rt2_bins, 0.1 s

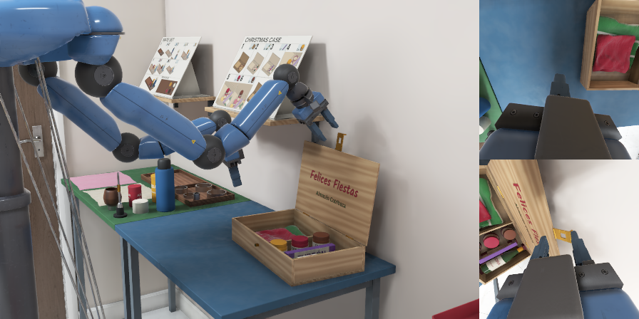R 748 -361 376, 63 -16 -76, 74 -19 65, 46. L 641 -45 168, 22 -10 -97, -41 -91 0, 0. Base. Camera -522 -1534 662, 61 77 -21, 78 -62 -1

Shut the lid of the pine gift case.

0 133 125 128 128 128 128 130 128 128 128 128 128 128 254 128 128 128
